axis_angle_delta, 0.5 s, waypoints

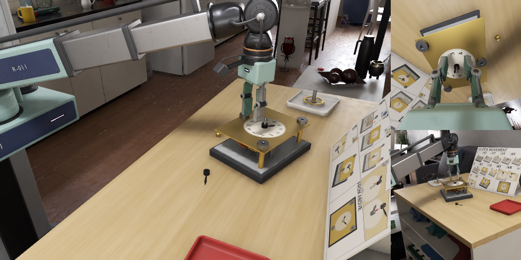R 762 231 135, 0 -1 -100, -85 52 0, 32. Base. Camera 996 -444 489, -44 75 -50, 87 50 -1

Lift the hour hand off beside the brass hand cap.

position: 2.1 3.8 -0.4; rotation: 0.03 -0.03 -1.00 14.3
base: 0.0 0.0 0.0
